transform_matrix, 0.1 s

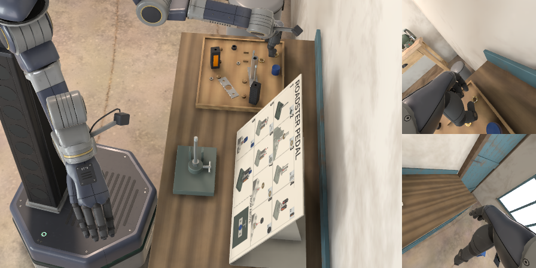R 341 -500 312, 0 0 -100, 57 -82 0, 96, tips 15 -12 123, 21 106 124, 4 106 125, -13 107 122, -28 104 102. L 585 346 35, 11 0 -99, -6 -100 -1, 16, tips 17 -25 106, 17 -68 108, 6 -44 74, -10 -40 66, -21 -39 60. Base. Camera 715 -1166 1524, -14 60 -79, 97 25 1
right matrix: 0.818 0.575 -0.003 0.341 0.575 -0.818 0.002 -0.500 -0.001 -0.003 -1.000 0.312; gripper: 0.096; thumb: 0.015 -0.012 0.123; index: 0.021 0.106 0.124; middle: 0.004 0.106 0.125; ring: -0.013 0.107 0.122; little: -0.028 0.104 0.102
left matrix: 0.992 -0.064 0.105 0.585 -0.065 -0.998 0.000 0.346 0.105 -0.007 -0.994 0.035; gripper: 0.016; thumb: 0.017 -0.025 0.106; index: 0.017 -0.068 0.108; middle: 0.006 -0.044 0.074; ring: -0.010 -0.040 0.066; little: -0.021 -0.039 0.060
base: 0.000 0.000 0.000

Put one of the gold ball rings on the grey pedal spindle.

right matrix: 0.818 0.575 -0.003 0.341 0.575 -0.818 0.002 -0.500 -0.001 -0.004 -1.000 0.312
left matrix: 0.992 -0.064 0.106 0.585 -0.065 -0.998 0.000 0.346 0.106 -0.007 -0.994 0.029; ring: -0.010 -0.040 0.065; little: -0.021 -0.039 0.059
